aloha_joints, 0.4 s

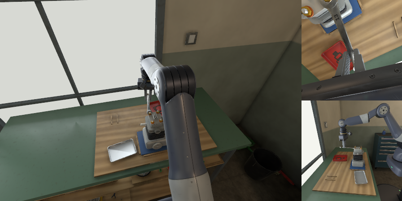R joints 1 49 51 1 81 12, 640 -2 231, -1 2 -100, 22 98 1, 12. Torso joints 543. Base. Camera 24 135 757, 73 -18 -65, -24 -97 0
[0.014, 0.851, 0.888, 0.019, 1.411, 0.207, 0.11, 0.543, 0.000, 0.000, 0.000]

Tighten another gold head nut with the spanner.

[0.083, 0.802, 0.972, 0.003, 1.369, 0.510, 0.00, 0.543, 0.000, 0.000, -0.001]
